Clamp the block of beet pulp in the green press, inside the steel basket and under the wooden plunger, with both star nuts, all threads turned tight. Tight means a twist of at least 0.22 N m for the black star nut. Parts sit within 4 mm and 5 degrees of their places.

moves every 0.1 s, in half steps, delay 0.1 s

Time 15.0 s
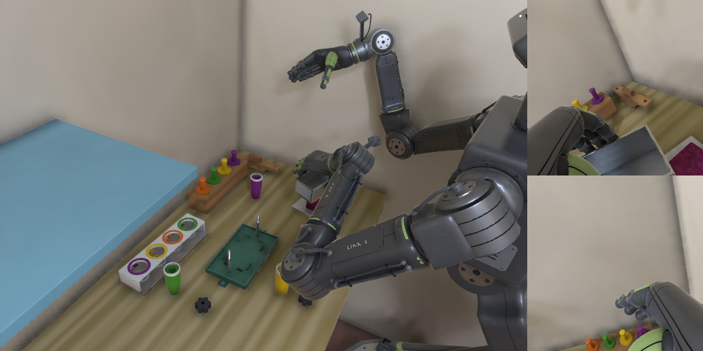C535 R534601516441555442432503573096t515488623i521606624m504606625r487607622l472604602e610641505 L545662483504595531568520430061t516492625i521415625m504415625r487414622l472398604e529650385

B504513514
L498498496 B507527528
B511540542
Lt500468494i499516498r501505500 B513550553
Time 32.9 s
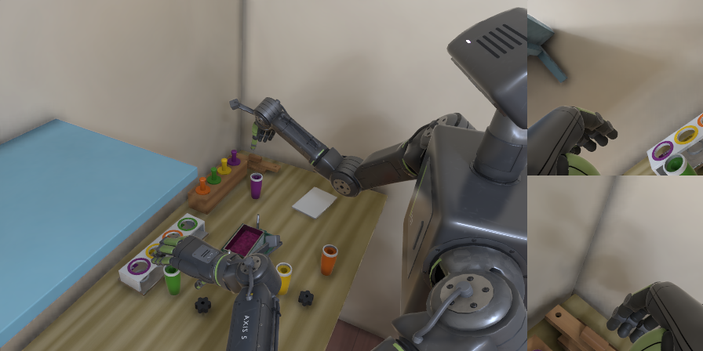C535 R501671547479597513528493596036t516521625i521572626m504572625r487573622l472575610e564649473 L464659394455585528572553456082t515502625i521405626m504404626r487404622l473406607e503633292

R503548544492526509500
R503538525496518507500
R501524510498512503500
R500510500499506502500
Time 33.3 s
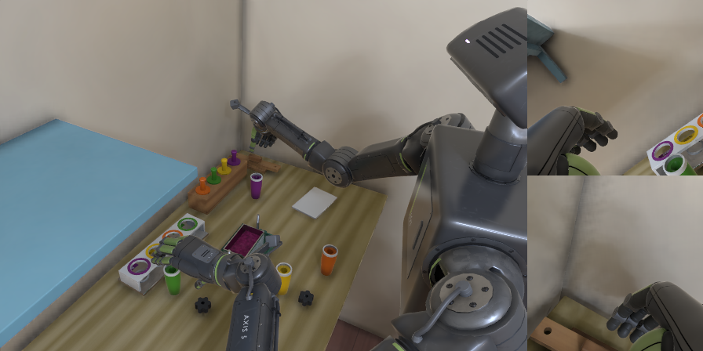C535 R501680554476596512542499591036t516521625i521572626m504572625r487573622l472575610e560645474 L464659394455585528572553456082t515502625i521405626m504404626r487404622l473406607e503633292

R502500497
hold
hold
hold
hold
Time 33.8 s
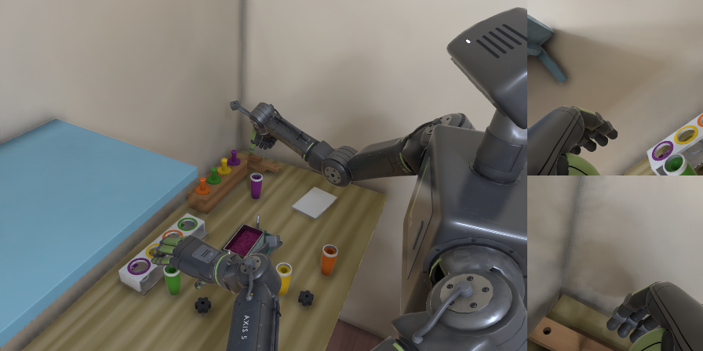C535 R501680554476596512543499590036t516521625i521572626m504572625r487573622l472575610e560645474 L464659394455585528572553456082t515502625i521405626m504404626r487404622l473406607e503633292

hold
R500496496
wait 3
R501504503
R499512509
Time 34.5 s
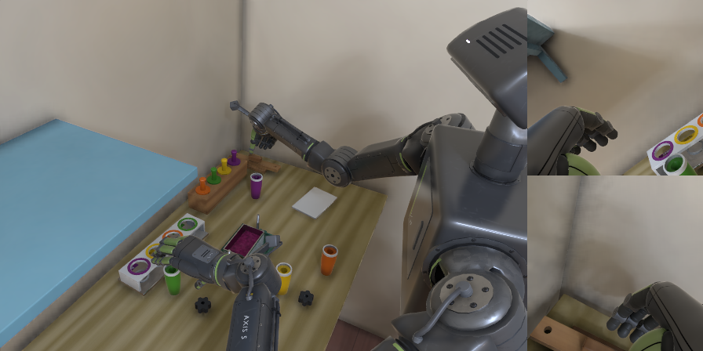C535 R501681554476596512543499590036t516521625i521572626m504572625r487573622l472575610e560645474 L464659394455585528572553456082t515502625i521405626m504404626r487404622l473406607e503633292

R499520513499500502500
R499528513
R500532507
R502532501
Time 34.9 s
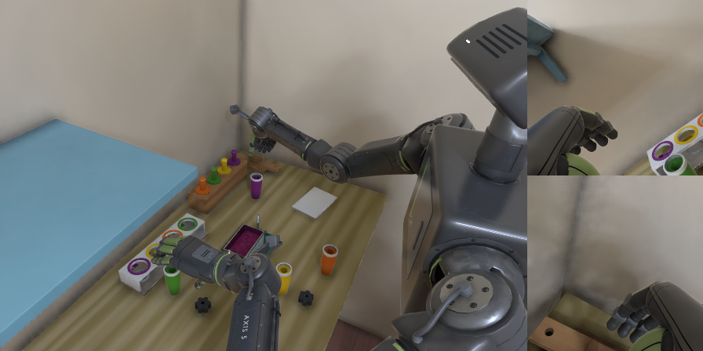C535 R500687556475596511543500590036t516521625i521572626m504572625r487573622l472575610e558643475 L464659394455585528572553456082t515502625i521405626m504404626r487404622l473406607e503633292

R501522498
R499512497
hold
R502498497
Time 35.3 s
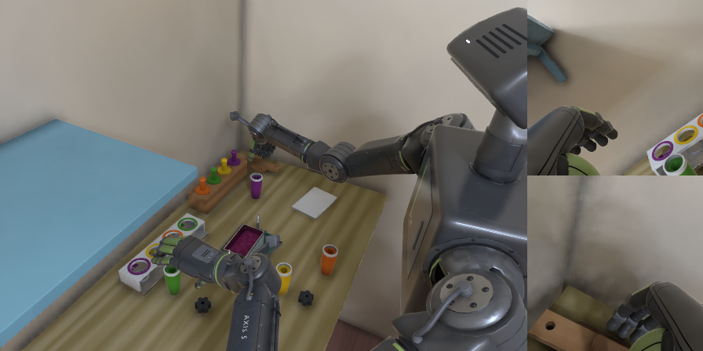C535 R500691557475596512543500590036t516521625i521572626m504572625r487573622l472575610e558643475 L464659394455585528572553456082t515502625i521405626m504404626r487404622l473406607e503633292

hold
hold
Rt499505500i500494500m500495500r500495500l500496500
hold
Rt500505500i500494500m500495500r500495500l500496500
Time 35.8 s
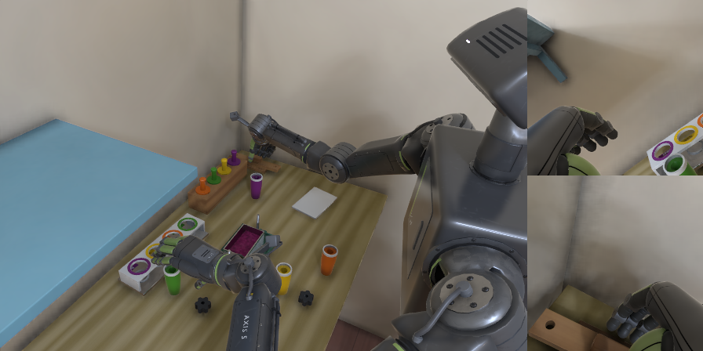C535 R500691556475596512543500590031t515523625i521569626m504570625r487571622l472573610e558643475 L464659394455585528572553456082t515502625i521405626m504404626r487404622l473406607e503633292

Rt500505500i500494500m500495500r500495500l500495500
Rt500505500i500494500m500495500r500495500l500495500
Rt500505500i500494500m500495500r500495500l500495500
Rt500505500i500494500m500495500r500495500l500494500
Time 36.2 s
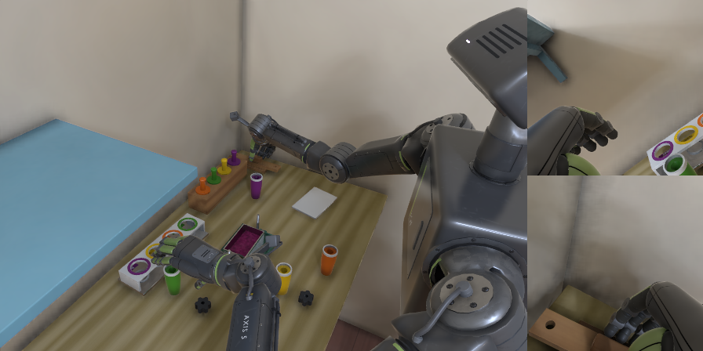C535 R500691556475596512543500590018t515530625i521562626m504564625r487564622l472567610e558643475 L464659394455585528572553456082t515502625i521405626m504404626r487404622l473406607e503633292

Rt500505500i500494500m500495500r500495500l500494500
Rt500500499i500498499m500495500r500500499l500494500
Rt500500499m500495500r500501499l500494500
R501498498t500504499i500496499m500500499r500499500l500493500
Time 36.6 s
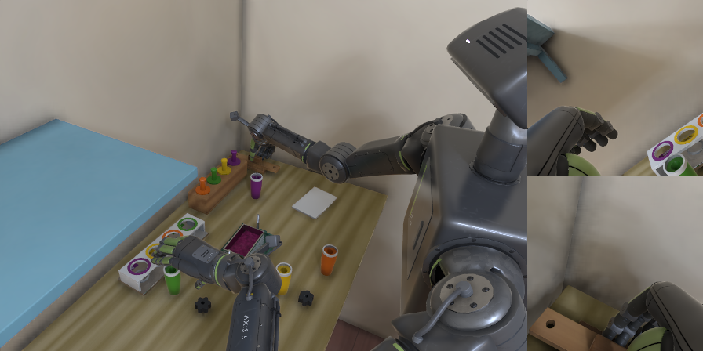C535 R500691556475596512543500590013t515530625i521558626m504559625r487561622l472561610e558643475 L464659394455585528572553456082t515502625i521405626m504404626r487404622l473406607e503633292

Rt501511498i500494499m500500499r500500501
Rt501516496i499492498m500499499r500499500
Rt501518495i499490497m500497499r500497499
Rm500496499
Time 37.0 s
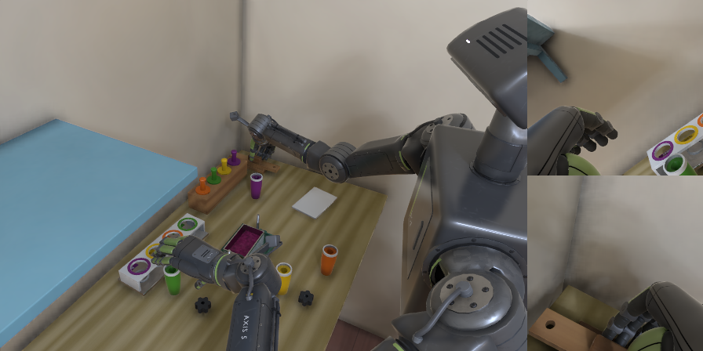C535 R500691556475596512543500590012t515532625i521558626m504559625r487562622l472554610e558643475 L464659394455585528572553456082t515502625i521405626m504404626r487404622l473406607e503633292

hold
hold
R501482498
R501464498500498500500
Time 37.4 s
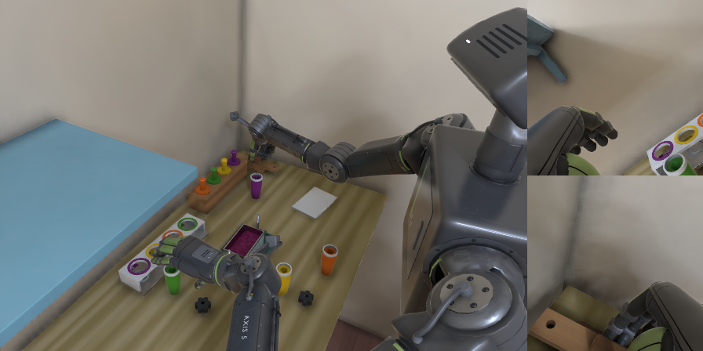C535 R500691556475596512543500590011t515532625i521558626m504558625r487559621l472554610e558643475 L464659394455585528572553456082t515502625i521405626m504404626r487404622l473406607e503633292

R503432499500490500500
R505406496500478500500
R515398483500470500500
R524408465500468500500e543524510
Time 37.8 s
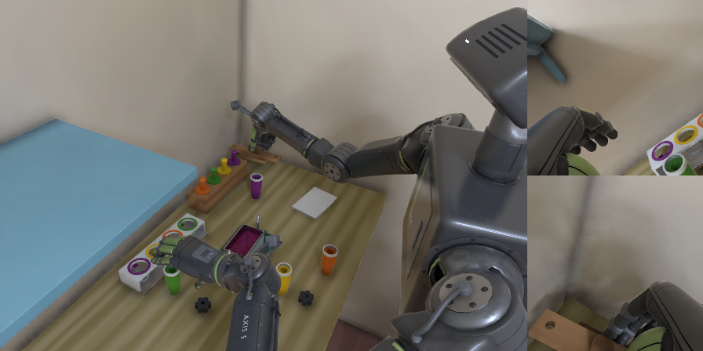C535 R500676556474596509533500595011t515532625i521558626m504559626r487559621l472554610e562645476 L464659394455585528572553456082t515502625i521405626m504404626r487404622l473406607e503633292

R528426440499466502500
R530442417499464502500
R526456404498464499500
R520464395498464499500
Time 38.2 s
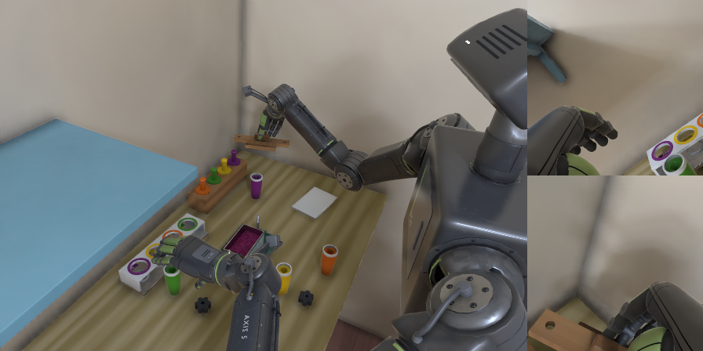C535 R506662544472596503511500599011t515532625i521558626m504559626r487559621l472554610e571651476 L464659394455585528572553456082t515502625i521405626m504404626r487404622l473406607e503633292

R515472392498464499500
R512476392498466499500
R508482392497466501500
R503486392497464501500
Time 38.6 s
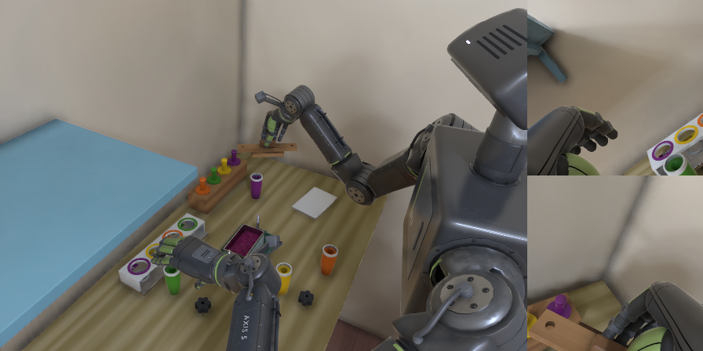C535 R509655519473596495481500598011t515532625i521558626m504559626r487559621l472554610e579660469 L464659394455585528572553456082t515502625i521405626m504404626r487404622l473406607e502633292

R501488391498464499500e515518479
R500490390498464499500e513516480
R497496390497466501500i499489496m501495497e507516474
R493500390497466501500
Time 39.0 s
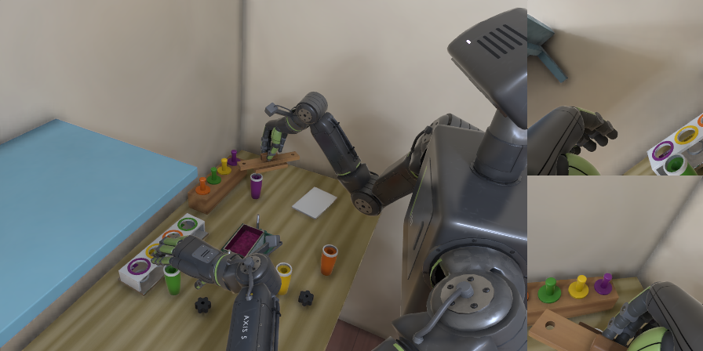C535 R509653495475596488456500590011t515532625i521558626m504559626r487559621l472554610e582664464 L464659394455585528572553456082t515502625i521405626m504404626r487404622l473406607e503633292

R490502390498464499500
R487504391498464499500
R484510392497466501500
R480514394497466501500
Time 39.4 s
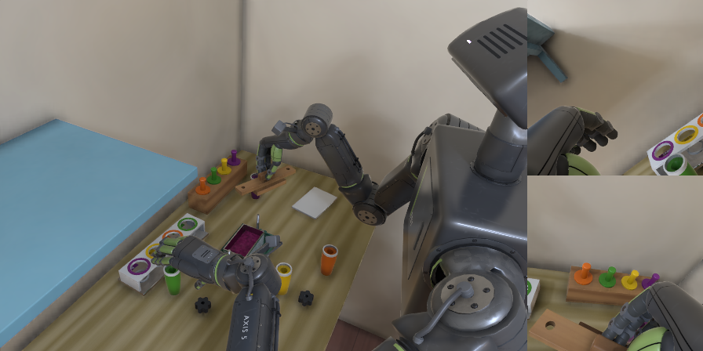C535 R506654471480596481434501575011t515532625i521558626m505558625r487559621l472554610e581667457 L464659394455585528572553456082t515502625i521405626m504404626r487404622l473406607e503633292

R474520397500464500500
R467528405500464500500
R461538422497468501500
R460544443497472501500
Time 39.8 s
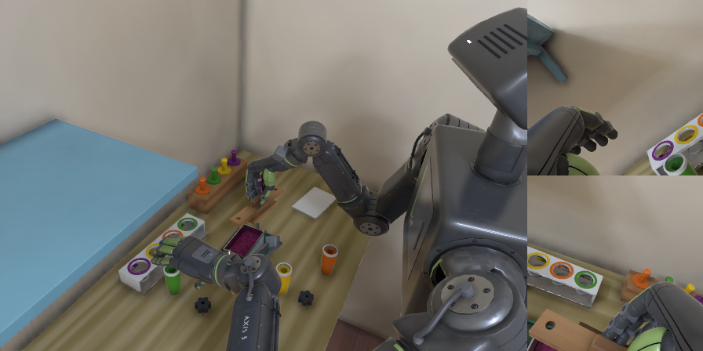C535 R500660449486596477416501555011t515532625i521558626m505558625r487559621l472554610e580669450 L464659394455585528572553456082t515502625i521405626m504404626r487404622l473406607e503633292

R471540471500480500500
R486528492500488500500
R497514501499494502500
Rt502516495m500496498
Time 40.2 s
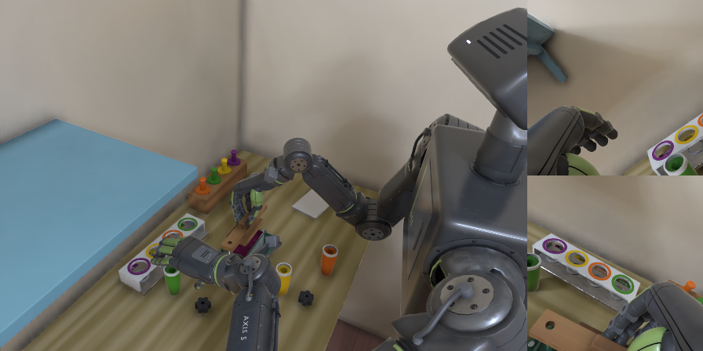C535 R494668443489596474410502543011t515532625i521558626m505558625r487559621l472554610e581670449 L464659394455585528572553456082t515502625i521405626m504404626r487404622l473406607e503633292

hold
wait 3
R502498501
hold
R502498501
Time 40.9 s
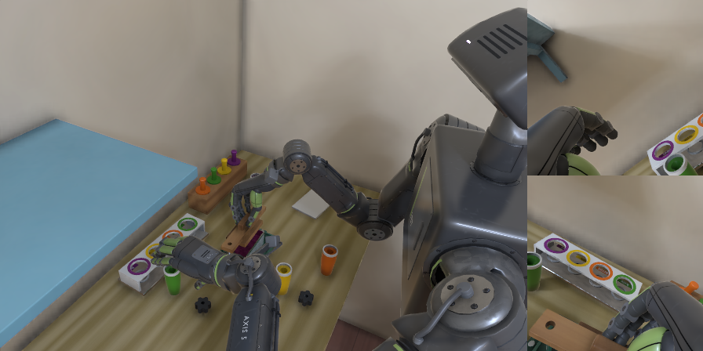C535 R494669444489596474410501543011t515532625i521558626m504558625r487559621l472554610e581670449 L464659394455585528572553456082t515502625i521405626m504404626r487404622l473406607e503633292

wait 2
R503500499
R503504499501502503500
R503508499502502504500
R503508499504500505500
R503504499504500505500
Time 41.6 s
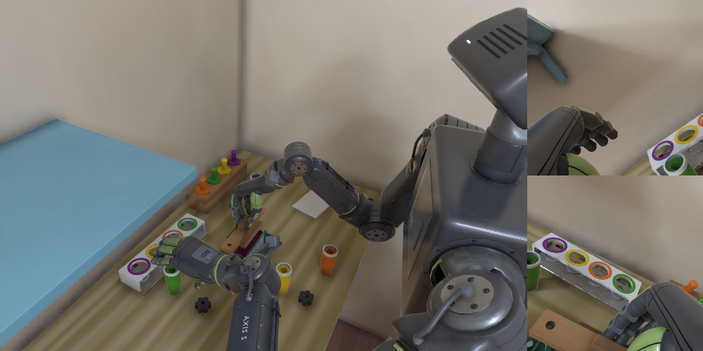C535 R494670444487596475410499544011t515532625i521558626m504558625r487559621l472554610e584671449 L464659394455585528572553456082t515502625i521405626m504404626r487404622l473406607e503633292

hold
R503502499
R502506501
R502508501
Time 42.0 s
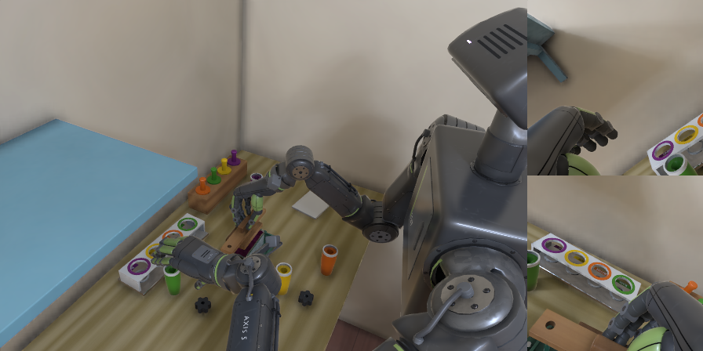C535 R494671444485596477410497544011t515532625i521558626m504558625r487559621l472554610e585671448 L464659394455585528572553456082t515502625i521405626m504404626r487404622l473406607e503633292

R500508500
R501508498
R503508499
R503508499i500489496m500497499r500498499
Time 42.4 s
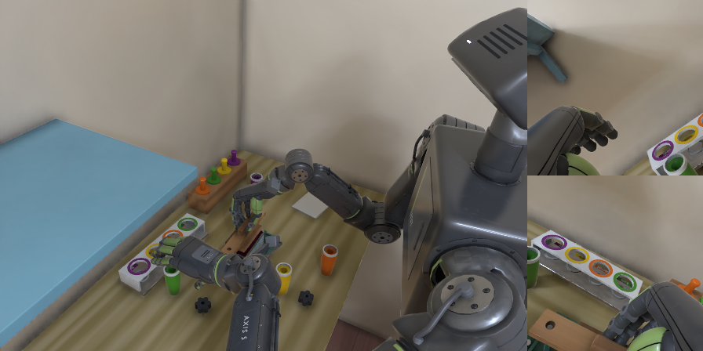C535 R494674444485596477410497544011t515532625i521558626m504558625r487559621l472554610e586672448 L464659394455585528572553456082t515502625i521405626m504404626r487404622l473406607e503633292

R502510501
R502510501
R503508499
R503508499
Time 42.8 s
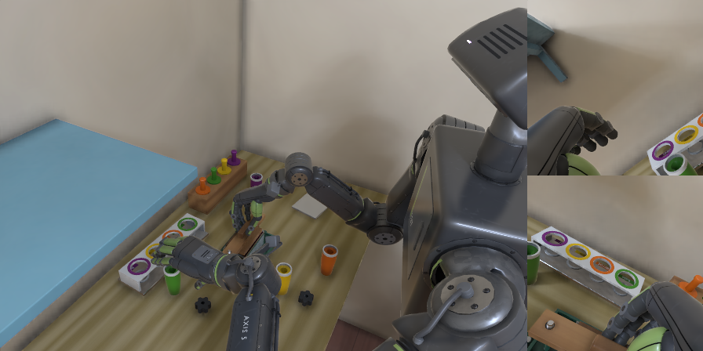C535 R494676444485596477410497544011t515532625i522558626m504559625r487559621l472554610e588672448 L464659394455585528572553456082t515502625i521405626m504404626r487404622l473406607e503633292

R501508498
R502508501
R503508499
R503506499
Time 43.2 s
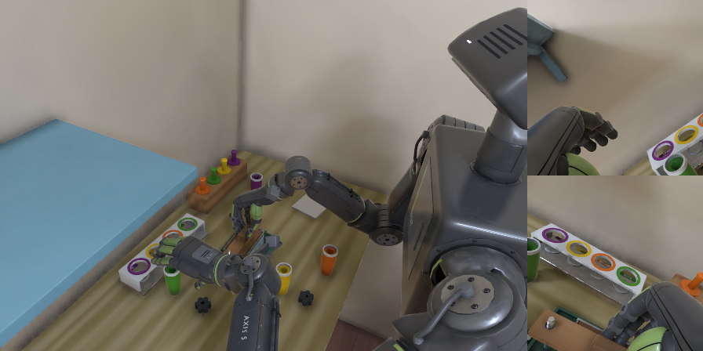C535 R494679444485596477410497544011t515532625i522558626m504559625r487559621l472554610e589672447 L464659394455585528572553456082t515502625i521405626m504404626r487404622l473406607e503633292

hold
hold
Li500499500m500501500
Lt500502500i498497500m500514498r500508500l500499500
Lt500506499i496493499m501540481r501533492l502518503
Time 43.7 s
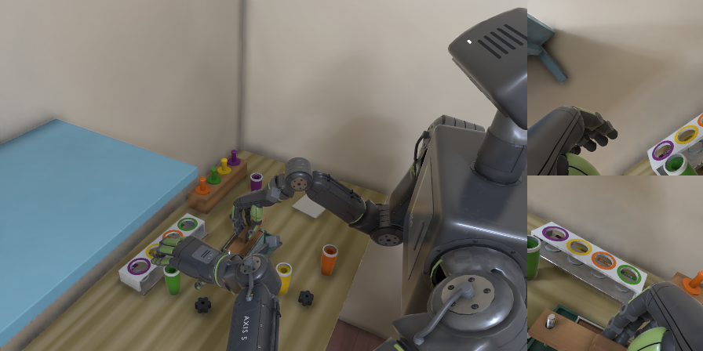C535 R494679444485596477410497544011t515532625i522558626m504559625r487559621l472554610e590672447 L464659394455585528572553456082t515502625i521404626m504405626r487404622l473406607e503633292

Lt500509499i495492499m501546463r502552469l506547492
Lt500508498i496493498m501532457r502544451l507555466
Lm501514472r501520458l504534451
Lm501504488r501505478
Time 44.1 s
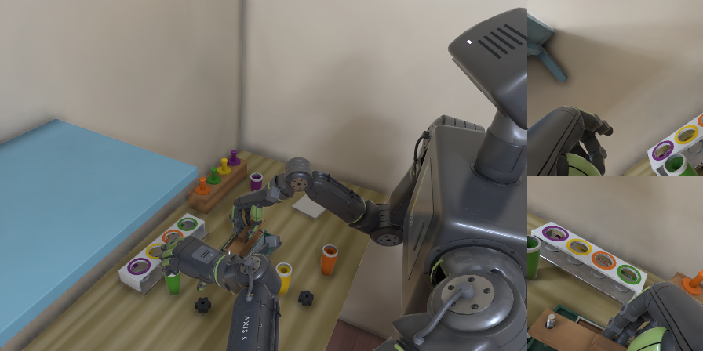C535 R494679444485596477410497544011t515532625i522558626m504559625r487559621l472554610e589672447 L464659394455585528572553456071t515511623i516395624m505454585r489459582l479460587e503633292

Lm501502493r501501494l499497486
Lr501500498l500500498
Lr500500498l500500498
Rt502512497i499492497r501500500 Lt501490502i500510502r500500497
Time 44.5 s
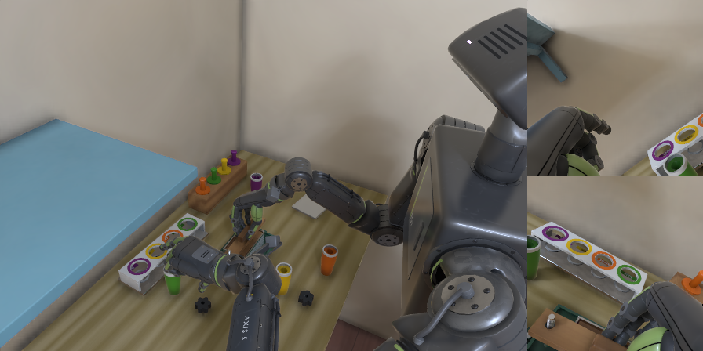C535 R494679444485596477410497544011t515532625i522558626m504559625r487559621l472554610e589672447 L464659394455585528572553456071t515512623i515394623m506457575r490460569l479462562e503633292

R500500500t501504499i500497499m500499500r501500500 L505506503497498498500t501482502i500518502r500500497l500499498
Rt500499500i500501500m500501500r500501500l500501500 L511518509495496492500t500483501i500517501
R500498500t500497500i500503500m500503500r499503500l500504500 L521538515491494485500t500488500i500512500
R503494499500498500500t500495500i500505500m500506500r499506500l500506500 L528556519488492478500t500488500i500511500
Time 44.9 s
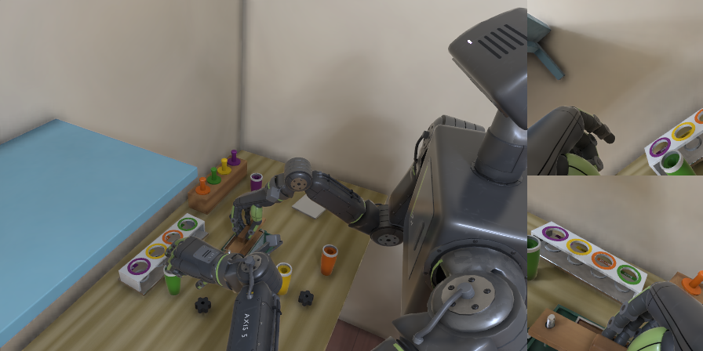C535 R494679444485596477410497544014t516530625i522559626m504559625r488559621l472555610e589672447 L466663395458587525575549456045t515495624i515412625m506457574r490460566l478461560e502635296

R503482499t500485499i500517499m500512500r500512501l500520500 L530566523484490476500t500493500i500506500m500500499l500500499
R503470499501498503500t500485499i500519499m500517500r500517501l500520500 L529568522485490474500t500494500i500504500m500499500l501500500e496520552
R510468495504490509500t500490499i499514499 L520566517487490476500i500502500m500499500e499516544
R517472487509480515500i499505500l501509499 L513560510488492478500t500494500i500507500m500500498r500500498l500500499e501516536
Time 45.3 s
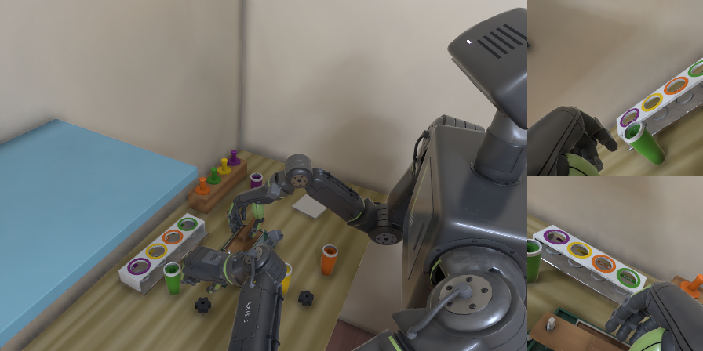C535 R494675444484596477409495542044t515517624i522576626m504574625r487574622l472574610e589672449 L472678400474596513586529457033t515486624i515420625m506456574r490460566l479461559e502640306

R523480481510474518500 L509544505491494485500t500501500i500502500m500501500r499500500l499500500e503512523
R527486479509470520500 L504526500496496491500t500495499i500506499m500501499r500500499l500500499e502506513
R530488478508470521500 L501510498t500502500i500498500m500500501r500500501l500500501
R530490478506470520500 Lt500501500
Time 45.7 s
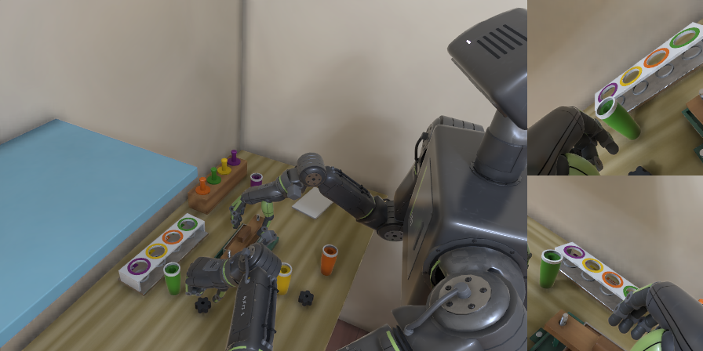C535 R499671440476595480404480522049t515515624i521578626m504579625r487578622l473580609e600671453 L474687400483598506590518460026t515483624i515425625m506457573r490460565l478461559e502641310

R528492477504470521500 L500498500500500500500
R527494479504470521500
R529496480502470520500
R530498478500470519500
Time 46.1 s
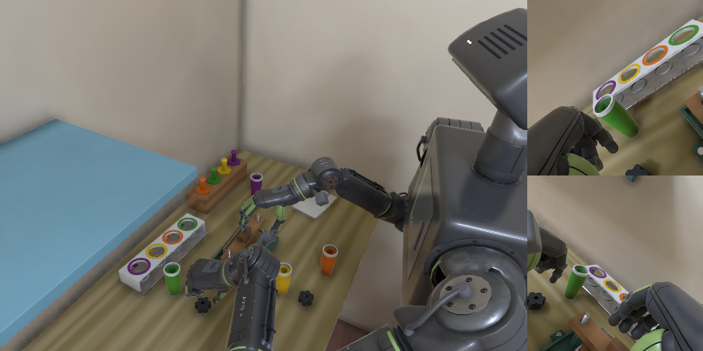C535 R505670435466591477406465499049t515515624i521578626m504579625r487579622l473580609e612668459 L473687400484598506590518460030t515484624i515422625m506456574r490460566l478461560e502641310

R530500478500468519500
R527500479498468518500
R527500479498468515500
R527500479498468515500
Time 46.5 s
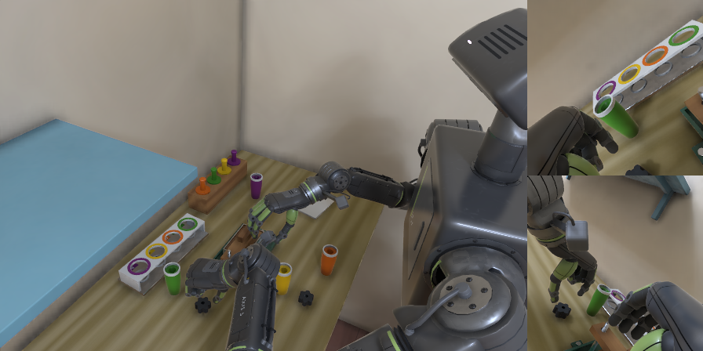C535 R510670430460586468415452477049t515515624i521578626m504579625r487579622l473580609e621660469 L473687401484598506590518460030t515484624i515422625m506456574r490460566l478461560e502641310

R530502478496466514500
R527504479497466512500
R524504480499466509500
R525502478502464504500
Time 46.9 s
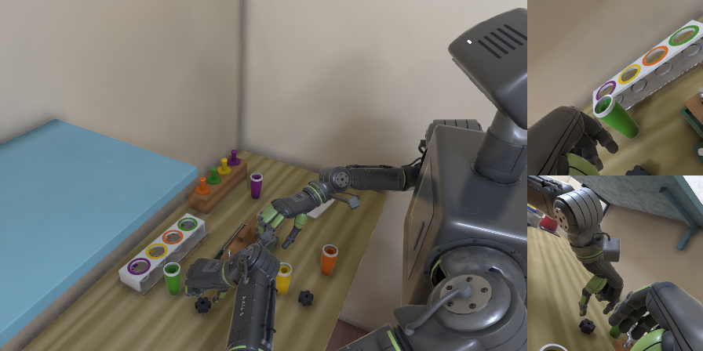C535 R515671426461582459426445461049t515515624i521578626m504579625r487579622l473580609e623652478 L473687401484598506590518460030t515484624i515422625m506456574r490460566l478461560e502641310

R526504476504464500500
R524504477507464500500
R523504479508464498500
R523506479509464496500
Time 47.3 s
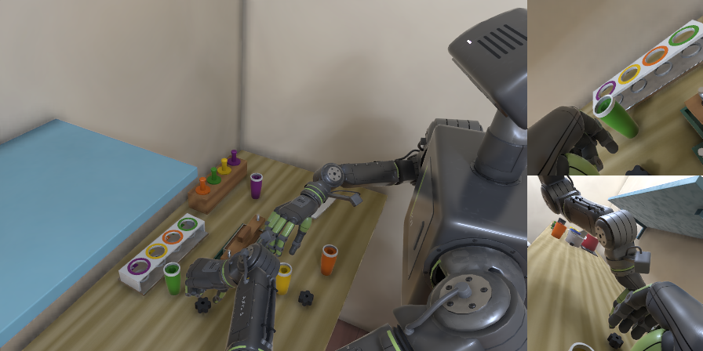C535 R521672422471583452441446441049t515515624i521578626m504579625r487579622l473580609e618650482 L473687401484598506590518460030t515484624i515422625m506456574r490460566l478461560e502641310

R523508479512464496500
R521508478513466498500
R521510478514466499500
R521512478514466499500
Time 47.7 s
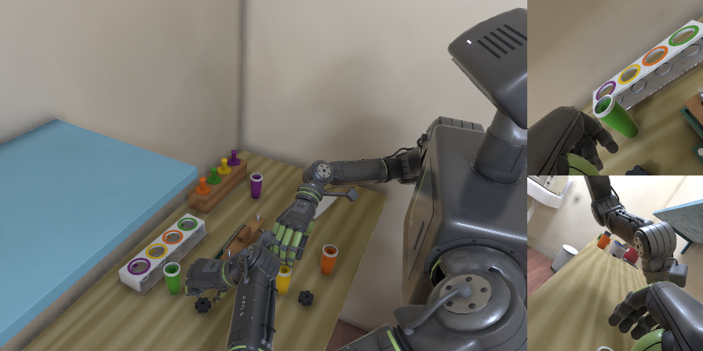C535 R526675417487588455460454421049t515515624i521578626m504579625r487579622l473580609e608650483 L473687401484598506590518460030t515484624i515422625m506456574r490460566l478461560e502641310

R520512479514468499500
R519514481514468499500
R516516482516468501500
R516518482518468502500
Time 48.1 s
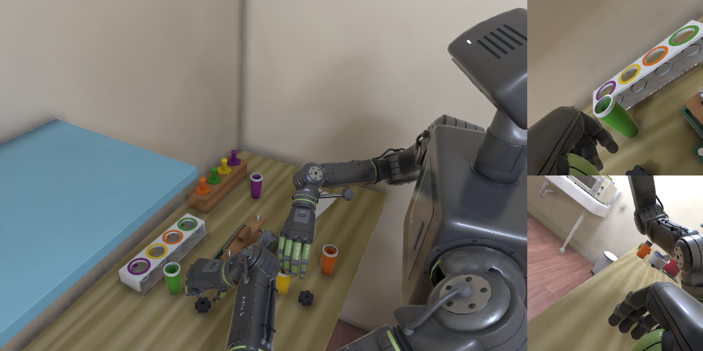C535 R531678413498593463482463409049t515515624i521578626m504579625r487579622l473580609e599652483 L473687401484598506590518460030t515484624i515422625m506456574r490460566l478461560e502641310

R515520483517468503500
R512522484517468503500
R510522487516470505500
R508520491513474506500
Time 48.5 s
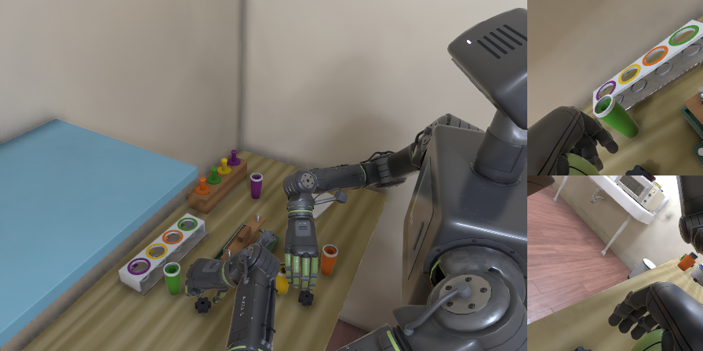C535 R534684410504597476505476403049t515515624i521578626m504579625r487579622l473580609e590653480 L473687401484598506590518460030t515484624i515422625m506456574r490460566l478461560e502641310

R506516494510482504500
R502508497506488501500
R501502498
hold
